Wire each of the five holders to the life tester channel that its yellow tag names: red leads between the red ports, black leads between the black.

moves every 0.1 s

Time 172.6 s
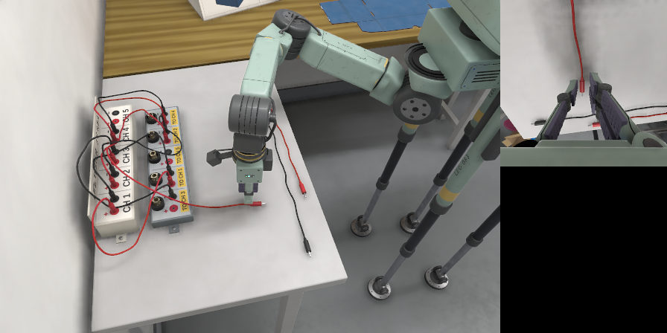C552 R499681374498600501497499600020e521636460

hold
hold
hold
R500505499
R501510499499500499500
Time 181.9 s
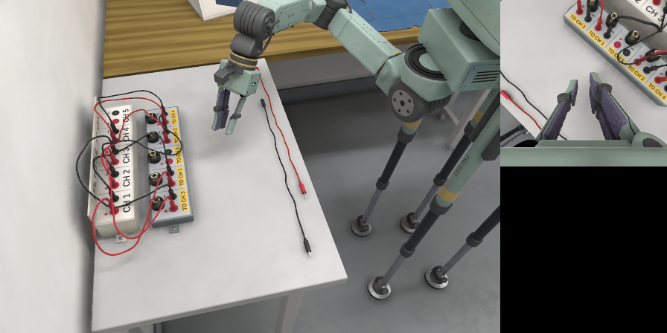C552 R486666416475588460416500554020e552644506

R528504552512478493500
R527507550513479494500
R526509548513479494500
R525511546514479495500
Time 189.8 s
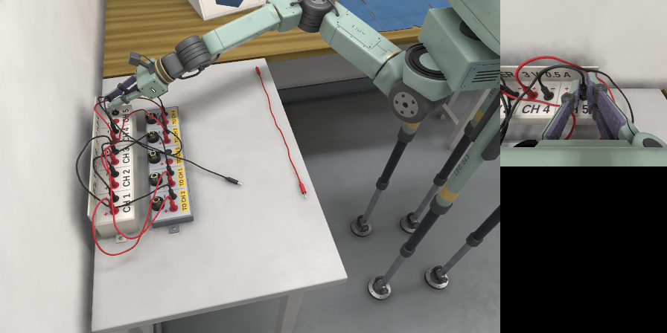C552 R411670437413546481479500598010e541639495

hold
hold
hold
hold
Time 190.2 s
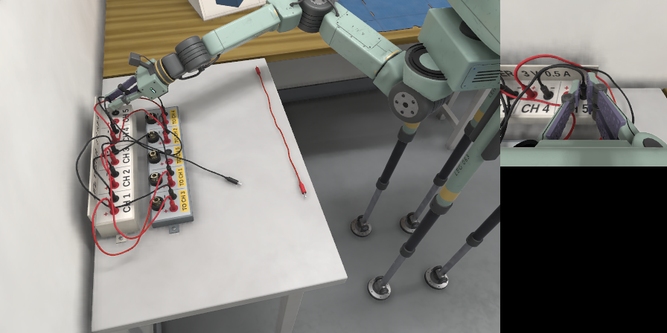C552 R411670437413546481479500598010e541639495

R500506499
R500509499
R500512500
R499513500
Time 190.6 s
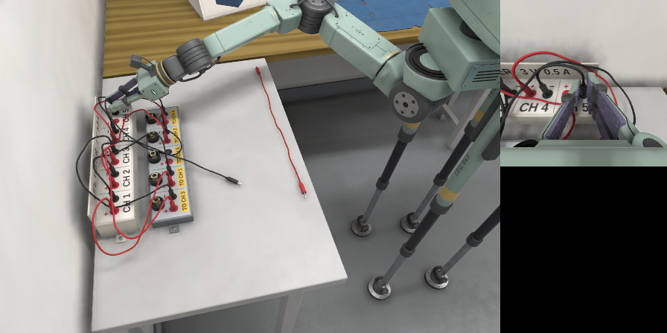C552 R411672437413546481479500598010e541641496

R499511499
R499511499
hold
hold
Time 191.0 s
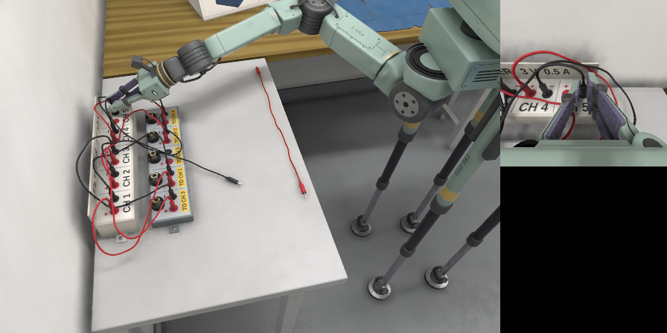C552 R411672437413545481479500598010e541641496

R499506499
R499501499500500497510
R499500499500500498507
hold
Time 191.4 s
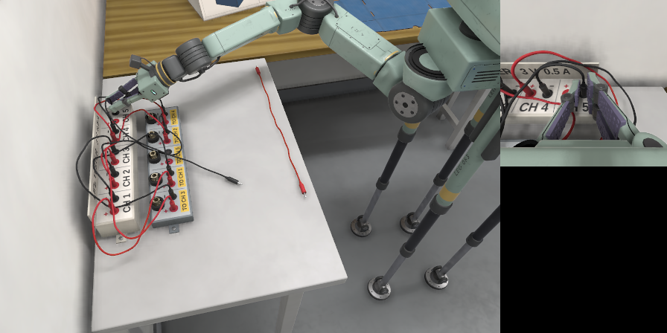C552 R411672437414546481479500598014e541641496

hold
hold
R502497501
R506494501501501499500
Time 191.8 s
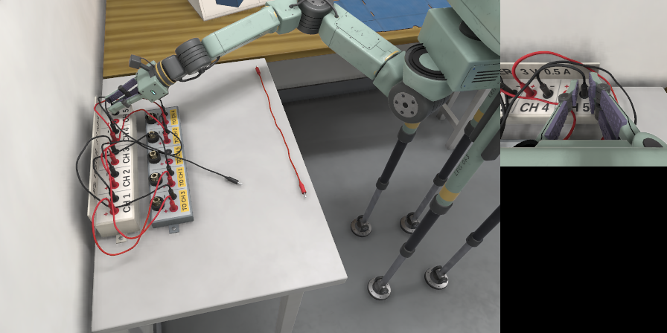C552 R411671437414547481479500598017e541640496

R512489499501502497500
R518485495501503495503e507477498
R525481489501506491500e505476494
R533479482502509486500e499486492
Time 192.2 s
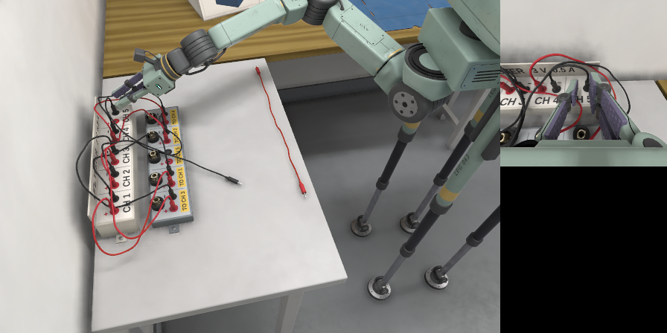C552 R419665435416553486484500599020e544632495

R540482475502511483500e492491487
R544486471502512481500e487492482
R547490468501511481500e483496479
R546495468500511482500e483497478
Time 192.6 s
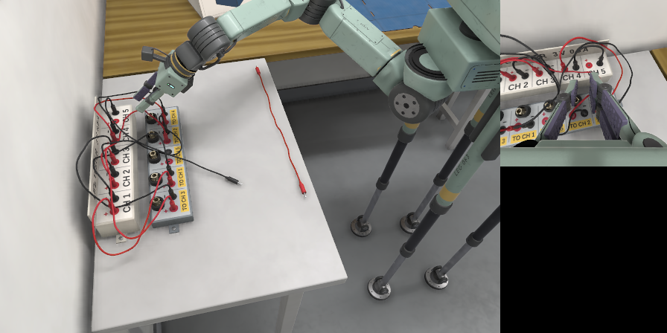C552 R437659423431573500500500600020e540629489

R547499468499511483500e482500477
R548501467499510483500e482502477
R548505468498510483500e484500477
R546509469498511483500
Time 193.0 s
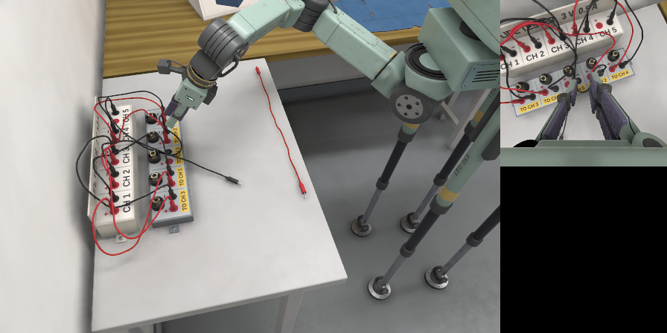C552 R457659410451587507515500599020e533629480

R546514469497511483500
R545520470496511483500e491498482
R542528472495511482500e491503485
R537533475494511482500
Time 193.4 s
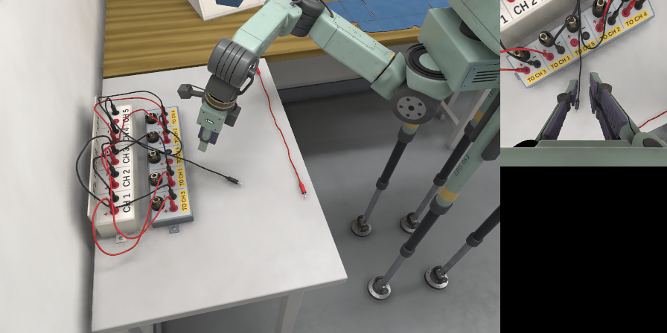C552 R476667398474596509530500595020e529628473

R530534480494510485500
R522532485495508488500
R514525491497506491500
R508517495498503495500
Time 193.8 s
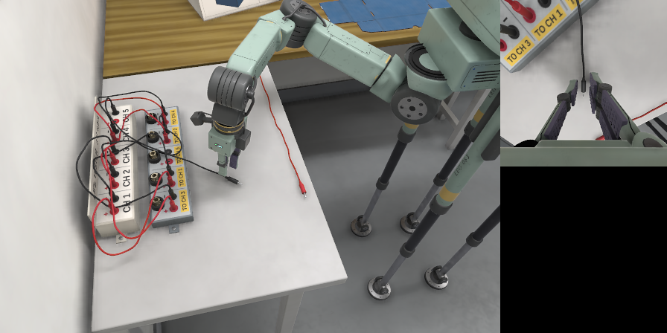C552 R486680392492600504542499591020e526635471

R503508497499501498500
R501502499
R500500500
hold
hold
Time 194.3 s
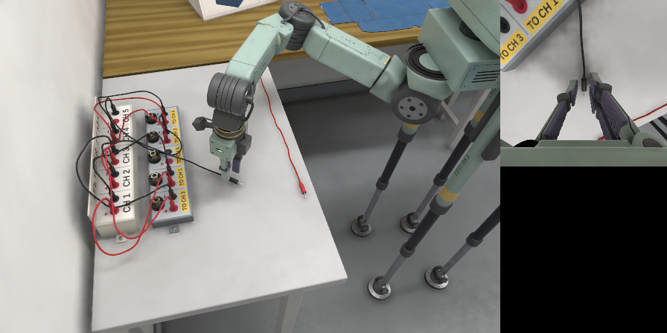C552 R486682391494600503542499591020e525636471

hold
R499504500
R499509501499499501500
R499513501
R500514501500499501500
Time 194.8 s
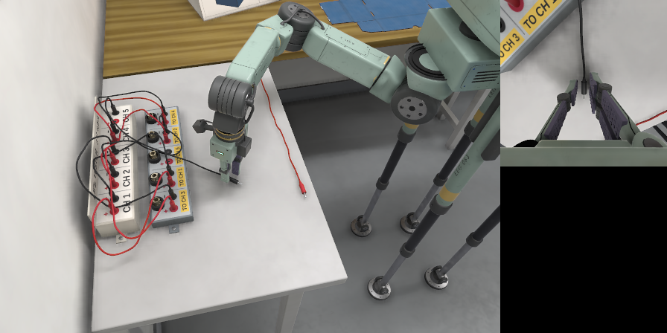C552 R486685391493600502542501591020e525638472

R500512501
R499508501
hold
hold
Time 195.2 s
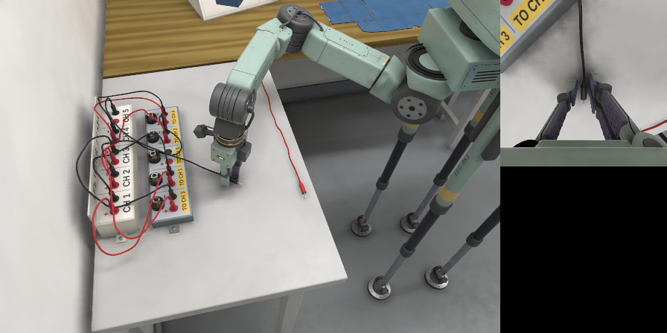C552 R486689392493600503541500591020e525640472

R500500500500500500488
hold
hold
hold
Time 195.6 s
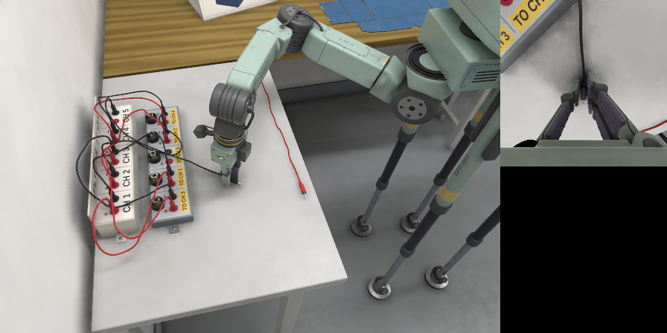C552 R486689392493600503541500591011e525640472

hold
hold
R500497500
R500494500501500501500
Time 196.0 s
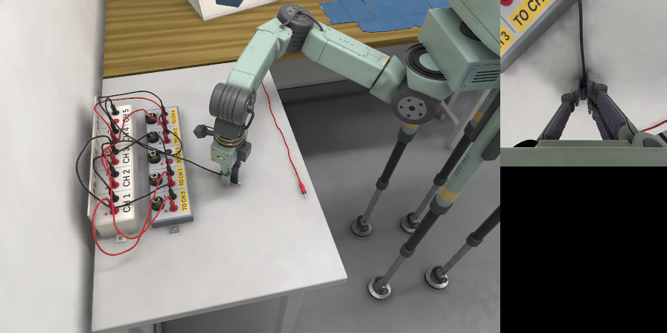C552 R486688392493600503541500591010e525639472

R498486502502498503500
R495479504503495506500
R491473507504492510500
R487471509505489514500
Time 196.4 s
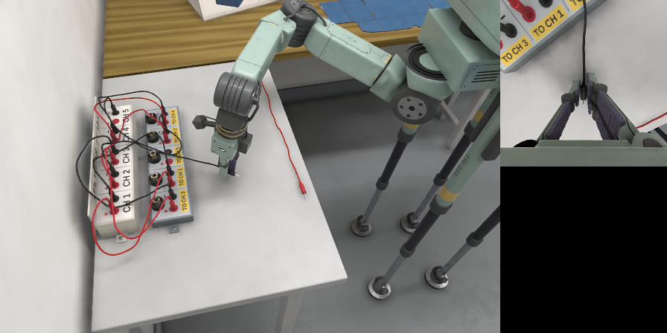C552 R484680393483598506535500594010e527634472

R483472512505488517500
R480476515504487518500e513491517
R477483518504486518500
R476491519503486518500
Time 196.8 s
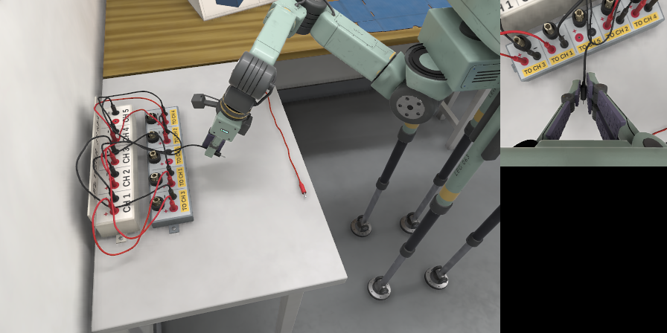C552 R475670399458590507516500599010e532629479

R473497519502486520500
R471501519501486521500
R471506516500486520500
R472509513499486519500
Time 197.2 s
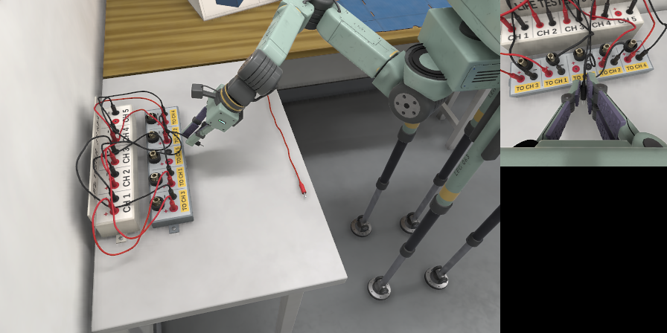C552 R463670407433574497495500600010e539635492

R473511510498488517500
R474510506497490514500
R473509501498492510500
R474508499499495506500
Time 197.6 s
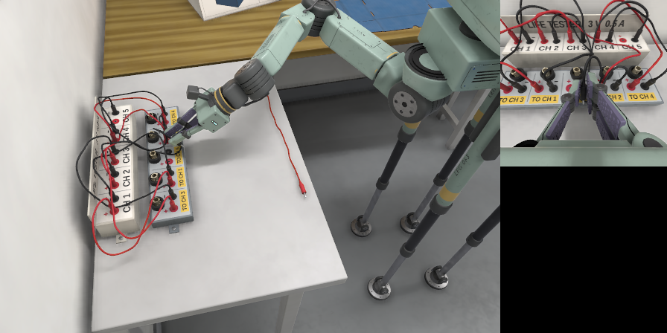C552 R452674410421559484480500598010e543645499

R477505496499498503500
R481503496
R486501497
R491501498
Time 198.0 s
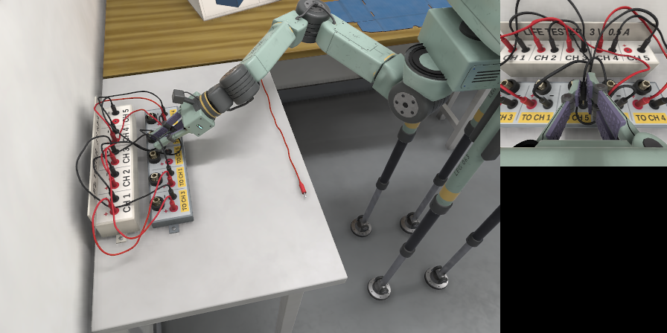C552 R444676408420557482478500598010e540648496

hold
hold
hold
R502502500500500501500
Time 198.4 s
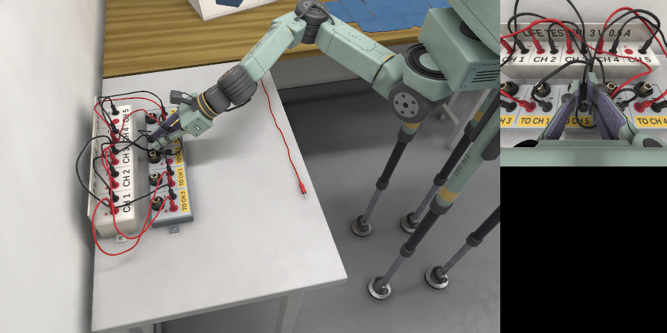C552 R443676408420557482478500598010e539649496

R503505500
R503507501
R502506501
R501504500
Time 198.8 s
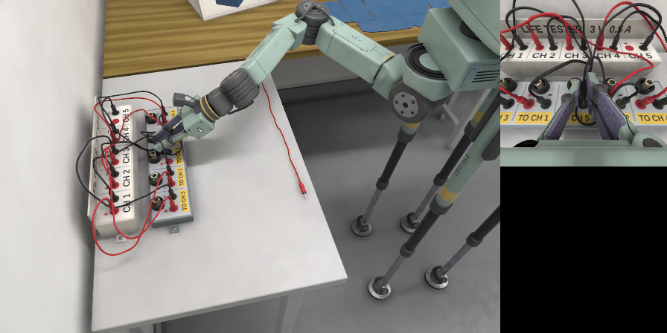C552 R444678408419556482478500598010e540650497

R501503499
R503503500
R506502500
R508501501
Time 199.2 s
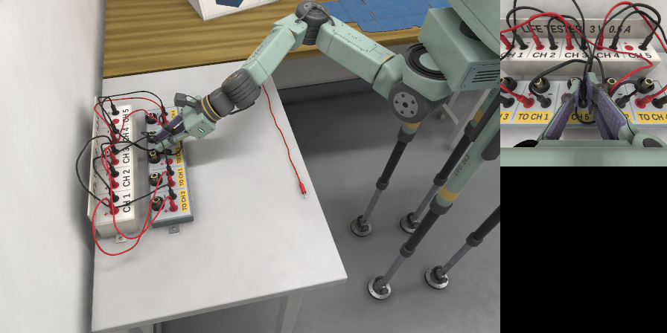C552 R445678409419555482478500598011e540650497

R509500501
R508500500
R507500500500500499495
R505502500
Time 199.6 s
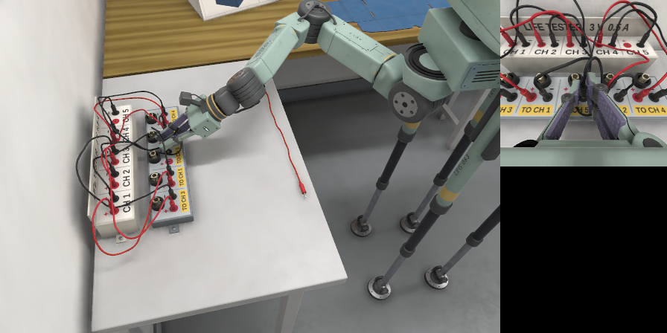C552 R447677409419555482479500598010e542650499

R502503499
R501504499
hold
hold
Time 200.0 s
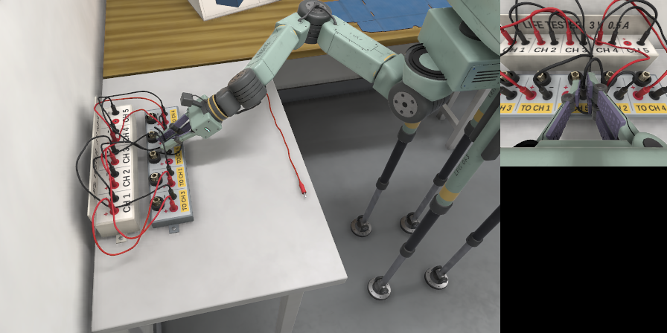C552 R448678409419555482479500598010e542650499

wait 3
R500505499
R500508499
R500511499
R500513499
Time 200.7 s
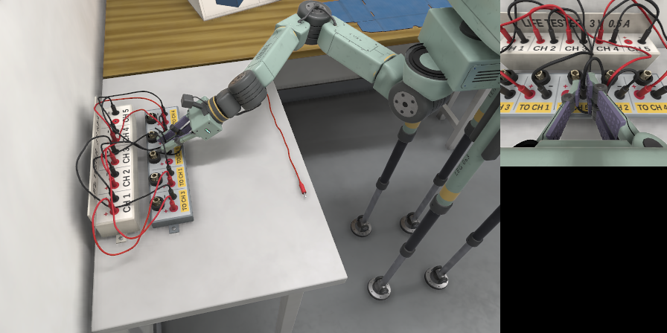C552 R448680409419555482479500598010e542652499

hold
R500510499
hold
hold
R500505499e499496498
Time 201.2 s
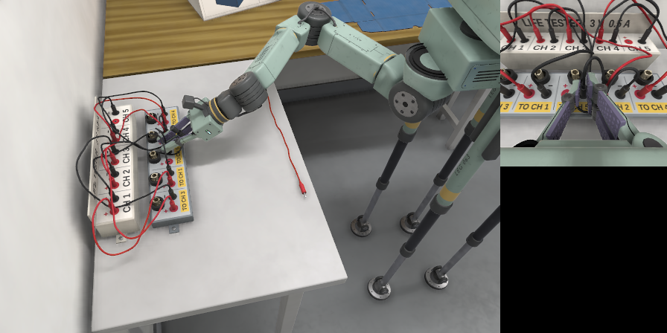C552 R448680409418554482478499598010e542652499

R500501499500500498510e500494499
R500500499500500498507
hold
hold
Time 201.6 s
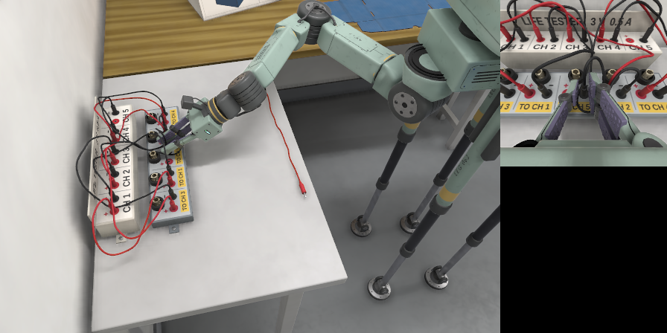C552 R448680409419556482478500598017e542651499

hold
R502497501
R505494502500499500503
R509489505500497499500
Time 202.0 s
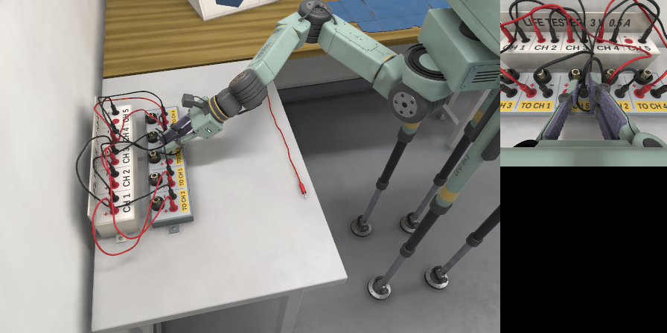C552 R449678409419556482478500598017e542650499

R512485510501495496500
R515483517502490493500
R518483523503485491500
R519486530504482490500
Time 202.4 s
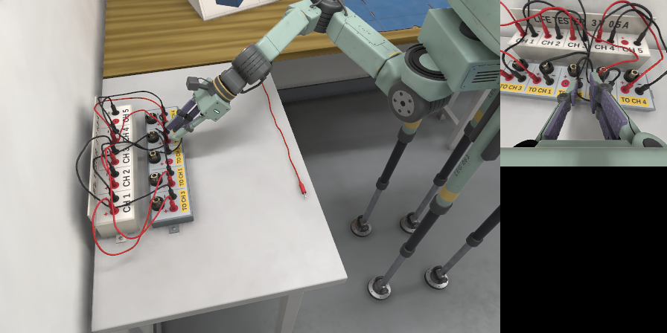C552 R455672416427563473465500594020e551645506

R520488534505480489500
R522490538506479488500
R525492542507478488500
R528494545508478489500
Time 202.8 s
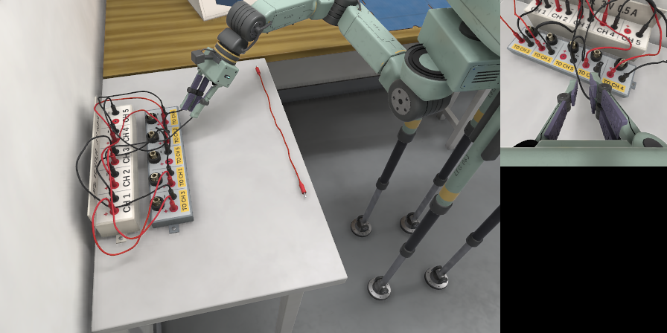C552 R464667431448576461439500579020e562645513

R530496548509478490500
R533498552511479489500
R541496562513480489500
R504496502500500501500 B500500500
